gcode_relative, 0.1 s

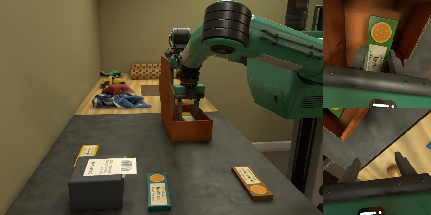R 422 -219 140, 0 1 -100, 79 -61 -1, 76. L 437 -26 58, 1 1 -100, -100 1 -1, 49. Base. Camera 703 932 382, -16 -95 -28, -99 17 0

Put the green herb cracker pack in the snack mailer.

T2 G91 G1 X-0.1 Y-0.2 Z-9.7 A0.0 B0.0 C0.0 S47.6
